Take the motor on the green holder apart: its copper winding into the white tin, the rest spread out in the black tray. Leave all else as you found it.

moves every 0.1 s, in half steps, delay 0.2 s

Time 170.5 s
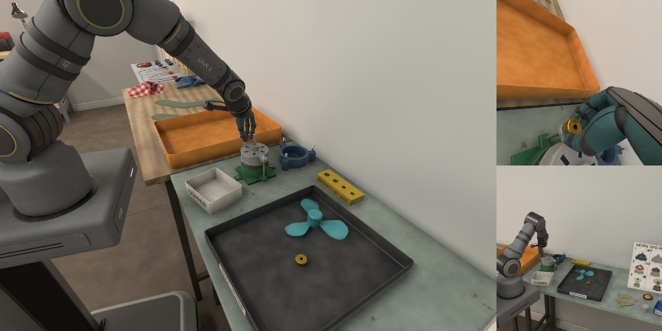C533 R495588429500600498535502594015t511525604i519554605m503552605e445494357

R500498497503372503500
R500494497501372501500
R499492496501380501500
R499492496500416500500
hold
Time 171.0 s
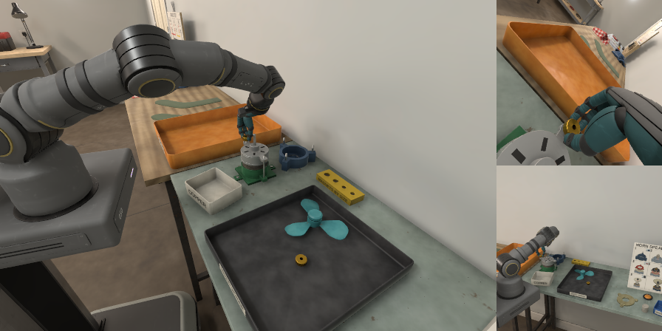C533 R495587429500600500442500582015t512525604i519554605m503552605e459517353

R499492496500486500500
hold
Rt504518494i498485495m501495498
hold
R499494496t503513496i498489496m501496498
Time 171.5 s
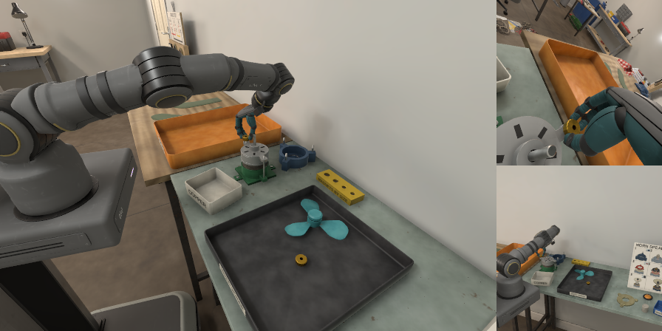C533 R495587429500600500422500562016t512525604i518554605m503552605e460525363

R499498496t501505499i500496499m500499499
R499502496500508500500t500499500i501500500m499500500
R500502497500544500500t500499500i501501500m500501500
R500500497500582500500t500498500i501502500m500502500
R502500496500612500500t500498500i500503500m500503500
R499500496500622500500t500495500i500506500m500508500
R499500496500624500500t501496500i499505500m500507500
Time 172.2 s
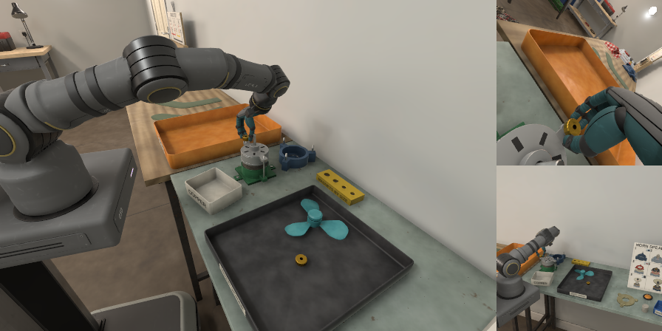C533 R495587429500600500443500582020t511522604i519557606m503554605e460521357

R497500497500624500500i499503500
R500500497500624500500
R500502497500620500500
R503498497501608499500
R503494497503592497500
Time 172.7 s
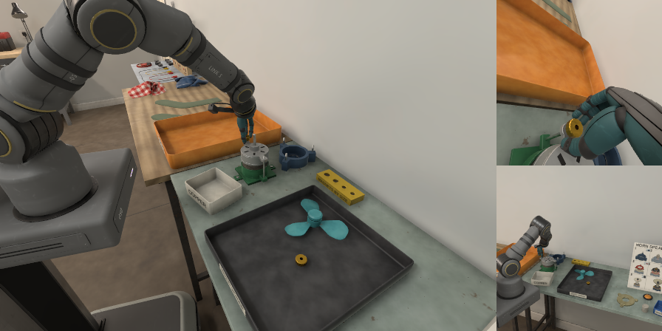C533 R494588428499600498532502595030t512518604i518562606m503561605e450499352

R503492500501580499500e406470612
R503494500501576499500e404490614
R503494500499576499500
R503494500499576499500e403520610
R503492503499562496500
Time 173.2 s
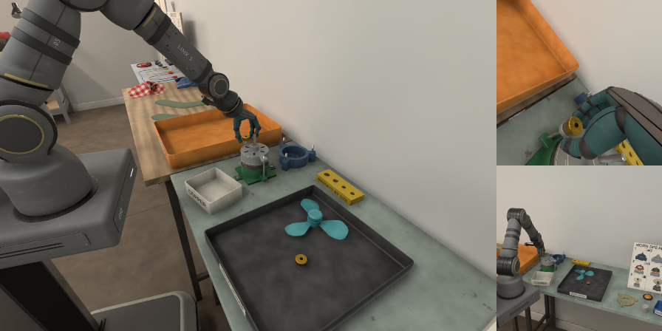C533 R494588428498600500584501554031t512518604i518562606m503561605e430488375

R503494503499538496500
hold
hold
hold
hold
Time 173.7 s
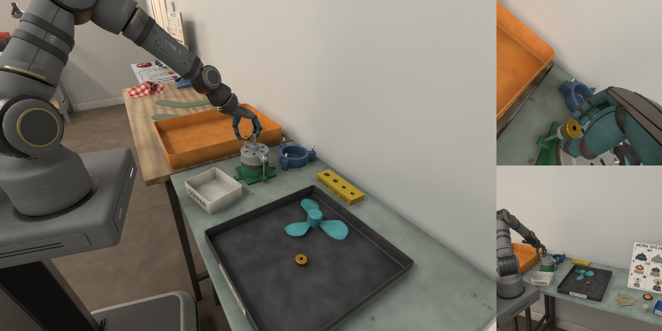C533 R495587429500600501597500522031t512518604i518562606m503561605e415492391

hold
Rt500502500i500496499m501498500
Rt500504500i500494499m501495500
Ri500494500
Rt500504500m500495500
Rt500503500i500496500m500495500
Rt500503500i500495500
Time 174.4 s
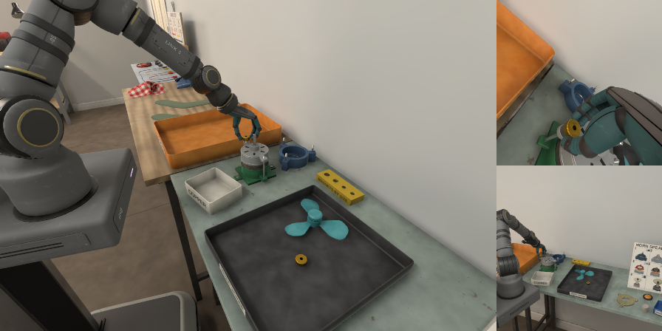C533 R495587429500600500597500522023t512521604i518557605m504558605e415492392

Rt500498500i500499500m500495500
Rm500495500
R500500497t500503500i500496499m500499500
Rt501512498i499491498m500498499
R500500497500496500500t502517495i499488496m500496497
R500500497499474501500t501514496
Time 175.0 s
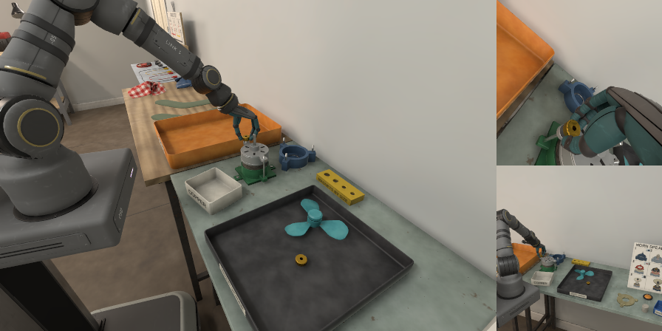C533 R495587429500600500597500522019t512521604i518554606m504552606e415492392

R499502496500448503500t501514496i499488496m500494498
R499502496500430503500t501515496i499487496
R499500496500424500500t501517495i499485495m500494498
R497500497500422500500t501519494i500484495m500493498e596502381
R500500497500424500500t500519494i500483494m501493497
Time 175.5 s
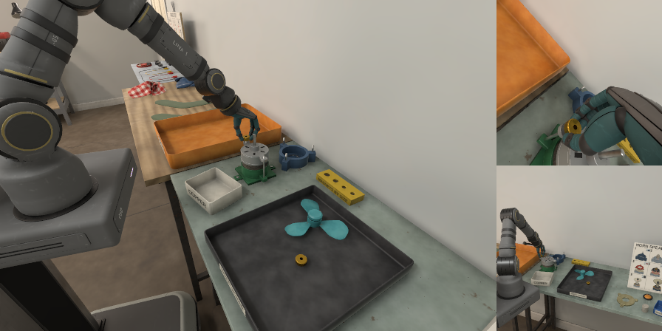C533 R495588429499600499586501550016t514524604i517554606m503552605e424489382

R499500499501414501500e598542376
R499500499503398503500t500518494
R500498497503384503500
R502496496504378502500
R502496496504376502500e569610468
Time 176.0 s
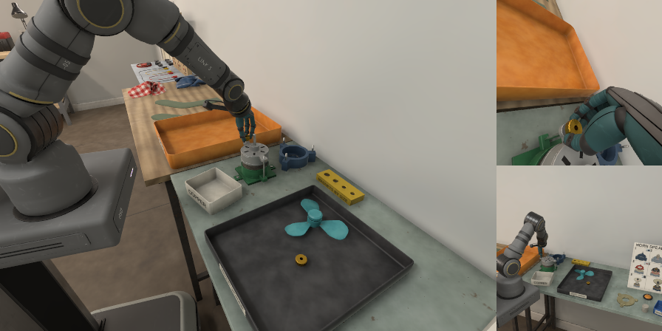C533 R494588429500600498537502593015t511525604i519553605m504553605e444494357

R503498497503376500500
R501496499501378501500t504519494i498485495
R500494497501378501500
R499494496500404503500
R497496497499442501500
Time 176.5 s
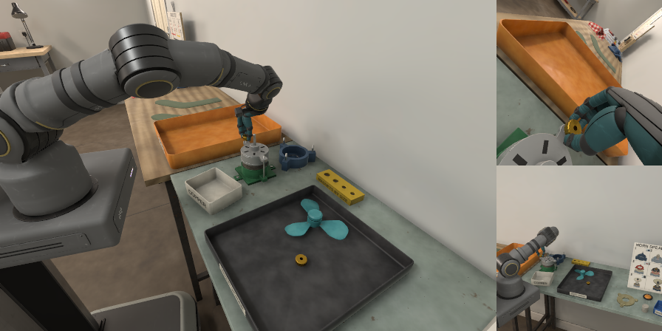C533 R495587429501600500448501585016t511524604i519553606m504552605e459516351

hold
hold
hold
hold
R500494500t504517494i498487495m500495498
R500482497500502500500t504514496i498489496m500496499
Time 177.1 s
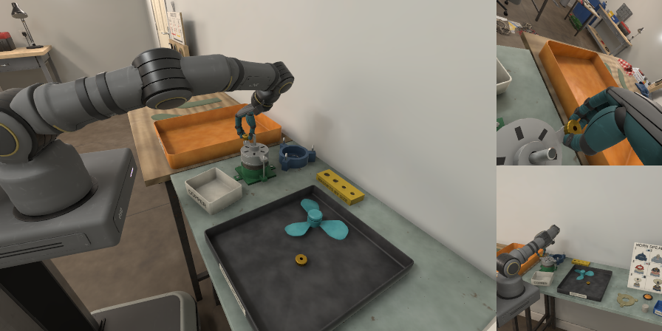C533 R494586428500600499422500563016t512524604i519552606m504552605e461525362

R503452489500506500500t503513496i499490496
R508422473501512499500t502512497i499491497
R513412441500526500500t501511497m500497499
R518426406500542500500t501510497i499491497
R523470379501554501500i500492497m500498499
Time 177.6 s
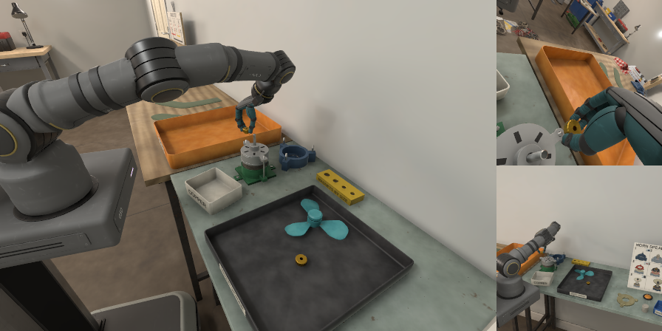C533 R495577426500600500425501566016t513523605i518553606m504552605e460521360

R524512369501558501500
R527544369501558501500i500492498e466476386
R527558372499558501500t500510498e465488400
R527564372499558501500t500509498
R525566373500558500500
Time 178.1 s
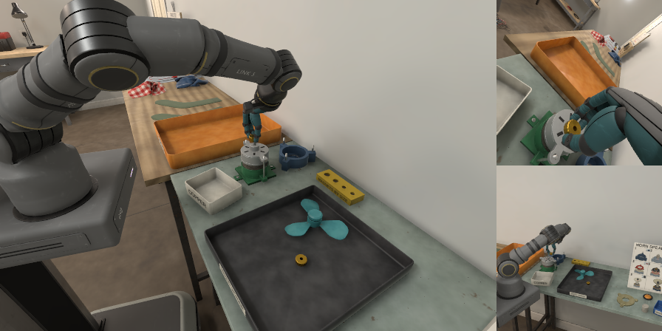C533 R501576400500600500457500590017t513523604i519553606m503552605e454508336

R524568372500558500500
R524566375500556500500
R524564380500554500500
R524562389500550500500
R519562407500542500500
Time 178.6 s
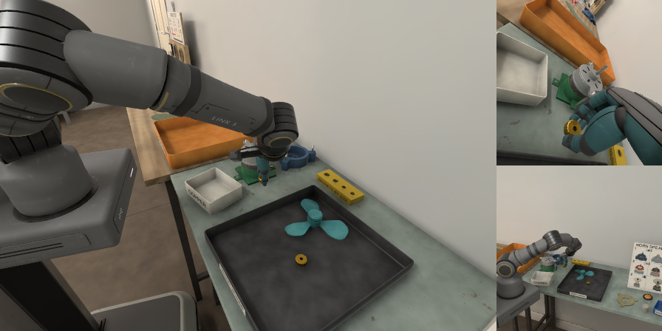C533 R506590372500600500500500600017t512523604i519553606m503552605e447509318

R516562427497532500500
R510560455497520500500
R505554476
R502544493500504500500
R500532497
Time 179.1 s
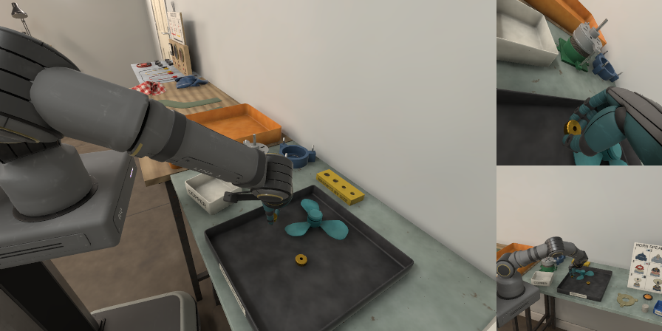C533 R510604355499600500526500596017t512523604i519553606m503552605e444514310

R500518500
hold
hold
hold
Rt502509498m500499500
